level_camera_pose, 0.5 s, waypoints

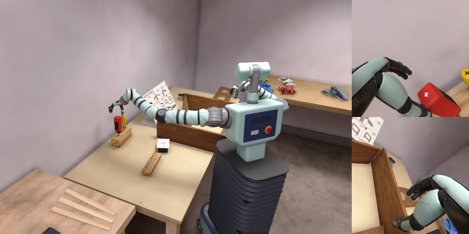R 495 775 1842, -9 97 24, -36 -26 90, 48, tips 13 9 104, 18 70 106, 3 70 105. L -382 807 1533, -13 99 4, 96 14 -26, 72, tips 13 3 104, 18 -81 105, 4 -81 105. Base. Camera 1787, 2 47 88, 100 -4 0
R624694711491597524464474590048t500500500i500500500m500500500 L405702633487599504596514474072t500500500i500500500m500500500 B500500500

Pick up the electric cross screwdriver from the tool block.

L405704634487599504595514474072
